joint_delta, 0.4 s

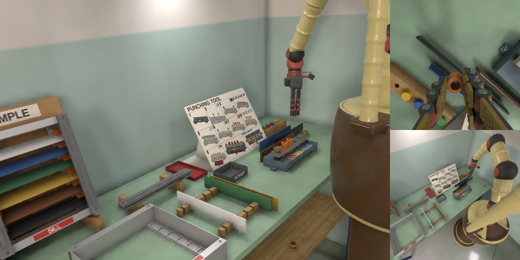R joints 14 40 31 72 0 36 -79, 666 -158 966, 0 0 -100, -90 43 0, 23. Torso joints 416. Base. Camera -640 997 1483, 86 -40 -33, -44 -89 -7

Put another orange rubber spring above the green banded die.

R453393565632505414334498 B500500500
